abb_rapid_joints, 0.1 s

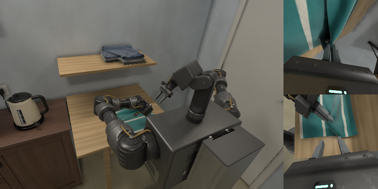R joints 99 46 -105 95 -48 27 -130, 576 -208 920, 6 62 -78, 99 9 14, 44. L joints 82 6 -100 102 -40 -57 62, 580 -101 872, 71 -44 -55, 64 7 77, 5. Torso joints 657. Base. Camera -255 422 1623, 73 -41 -54, -45 -89 7
T_ROB_R: MoveAbsJ [99.0,46.3,-104.6,94.5,-47.6,26.6,-130.2], vmax, fine, tool0;
T_ROB_R: g_MoveTo 43.8;
T_ROB_L: MoveAbsJ [82.2,6.2,-99.9,102.0,-39.8,-56.6,61.9], vmax, fine, tool0;
T_ROB_L: g_MoveTo 5.0;
Set_torso [656.9];
Set_base [0.0,0.0,0.0];

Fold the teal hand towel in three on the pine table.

T_ROB_R: MoveAbsJ [98.6,46.2,-104.6,94.5,-47.3,26.3,-130.3], vmax, fine, tool0;
T_ROB_L: MoveAbsJ [81.3,6.2,-101.0,102.9,-36.8,-58.1,61.9], vmax, fine, tool0;
T_ROB_L: g_MoveTo 3.7;
Set_torso [660.2];
Set_base [-0.1,0.0,0.0];
